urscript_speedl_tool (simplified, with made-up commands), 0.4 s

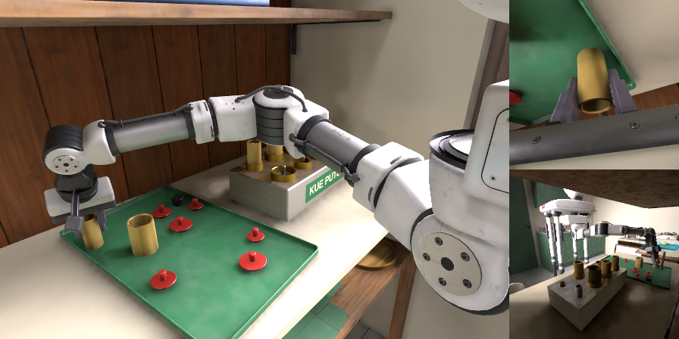R -360 376 582, -21 91 35, -85 1 -52, 35. Base. Camera 420, -1 40 92, 100 3 0

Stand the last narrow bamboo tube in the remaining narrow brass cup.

speedl(in_tool([-0.027, -0.068, -0.123, 0.00, 0.00, 0.00]), a=5)
rq_move(254)
set_base([0.000, 0.000, 0.000])
